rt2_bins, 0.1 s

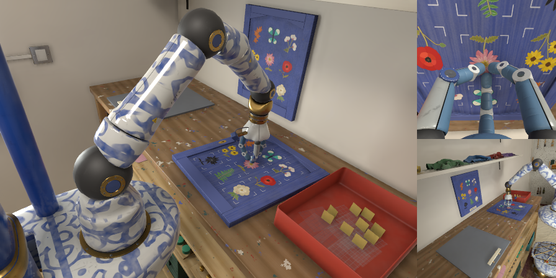R 558 58 42, 0 2 -100, 55 84 1, 7, tips 0 -11 147, 10 6 147, -10 6 147. Base. Camera -29 -462 593, 51 68 -53, 81 -59 3

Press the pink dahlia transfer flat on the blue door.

0 127 128 125 128 128 126 241 128 128 128 128 128 128 128 128 128 128 128 128
